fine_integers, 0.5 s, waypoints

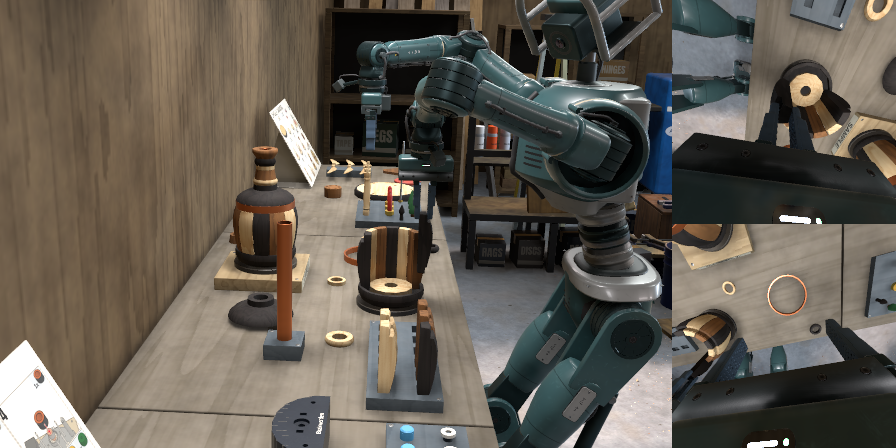R 468 -268 308, -1 0 -100, 0 -100 0, 110. L 345 38 212, -1 0 -100, 100 2 -1, 16. Base. Camera 416 1632 634, 7 -96 -27, -100 -8 2
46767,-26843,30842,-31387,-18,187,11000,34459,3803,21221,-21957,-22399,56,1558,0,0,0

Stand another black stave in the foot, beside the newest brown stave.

46734,-26795,30877,-31384,-20,186,11000,34315,3000,18547,-21988,-22443,97,0,-18,-21,0
